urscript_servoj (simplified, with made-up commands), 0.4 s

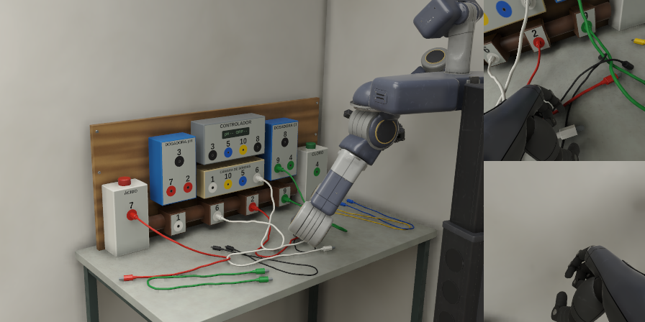R joints -4 112 -128 88 81 -115 161, 496 -146 298, 33 -44 -84, 14 -85 50, 13, tips 17 27 106, 17 67 107, 6 43 74, -10 40 66, -21 39 59. L joints 93 36 -125 104 1 -49 78, 439 190 16, 14 -33 -93, -91 -41 1, 36, tips 15 -12 120, 15 -82 123, 7 -44 74, -10 -40 66, -21 -39 59. Torso joints 644. Base. Camera -1180 1073 769, 90 -35 -26, -36 -93 1
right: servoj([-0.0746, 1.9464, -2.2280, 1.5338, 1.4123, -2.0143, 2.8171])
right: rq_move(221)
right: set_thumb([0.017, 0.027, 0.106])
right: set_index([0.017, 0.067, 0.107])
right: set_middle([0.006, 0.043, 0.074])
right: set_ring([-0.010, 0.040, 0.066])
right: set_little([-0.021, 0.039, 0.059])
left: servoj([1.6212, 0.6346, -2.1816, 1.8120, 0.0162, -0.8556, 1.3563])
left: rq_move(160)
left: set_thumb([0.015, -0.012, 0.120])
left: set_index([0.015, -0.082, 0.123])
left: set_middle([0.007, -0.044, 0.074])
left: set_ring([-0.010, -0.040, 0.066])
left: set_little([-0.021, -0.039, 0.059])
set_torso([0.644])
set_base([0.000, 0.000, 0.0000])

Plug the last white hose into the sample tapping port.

right: rq_move(220)
right: set_middle([0.006, 0.044, 0.075])
left: servoj([1.6194, 0.6176, -2.1877, 1.7809, -0.0039, -0.8356, 1.3627])
left: rq_move(165)
left: set_thumb([0.015, -0.014, 0.109])
left: set_index([0.016, -0.080, 0.109])
left: set_middle([0.006, -0.044, 0.074])
left: set_little([-0.021, -0.039, 0.060])
set_base([0.000, 0.000, -0.0002])
